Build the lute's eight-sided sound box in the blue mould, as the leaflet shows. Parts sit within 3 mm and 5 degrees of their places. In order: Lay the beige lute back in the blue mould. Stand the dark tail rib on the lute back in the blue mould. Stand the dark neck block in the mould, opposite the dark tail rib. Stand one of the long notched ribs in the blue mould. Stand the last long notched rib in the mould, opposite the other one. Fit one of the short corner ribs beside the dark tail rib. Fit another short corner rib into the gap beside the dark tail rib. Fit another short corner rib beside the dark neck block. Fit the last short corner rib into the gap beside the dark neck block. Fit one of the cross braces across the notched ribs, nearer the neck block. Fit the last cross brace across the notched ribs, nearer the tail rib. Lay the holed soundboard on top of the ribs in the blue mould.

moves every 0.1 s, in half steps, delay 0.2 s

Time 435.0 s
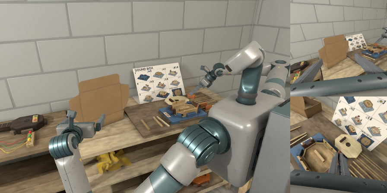C525 R579656589443577529545500589006e699598545 L435617446501517598600497499128e465680354

hold
hold
hold
hold
R502508498
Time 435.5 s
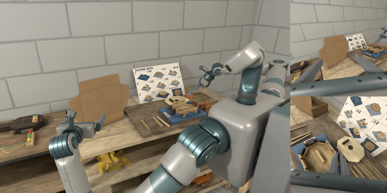C525 R576656589440576524537500593006e697598546 L436617446501517598600497499128e465680354

R502518498500500498500
R501526496
R499528494
R498528492
R498526492
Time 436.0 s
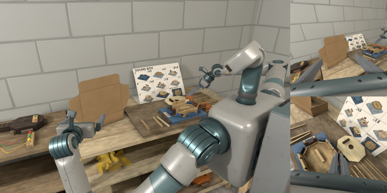C525 R576659589440577524537500593006e697598546 L436617446501517598600497499128e465680354

R501528494
R501528496
R502528498
R502524498
